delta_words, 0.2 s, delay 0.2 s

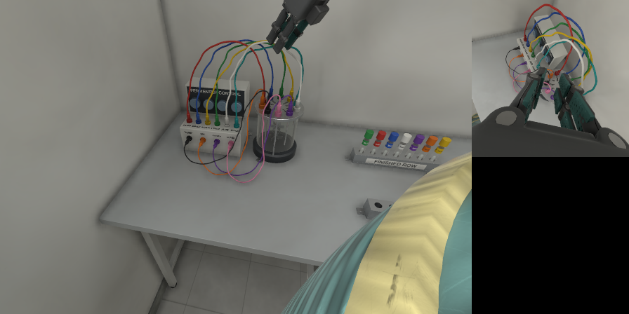R 114 159 640, -32 81 50, 78 -7 62, 26. Base. Camera 602, -1 66 75, 100 1 0

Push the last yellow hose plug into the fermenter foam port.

R left 46 down 16 near 52 cw 17 tipleft 3 B500500500
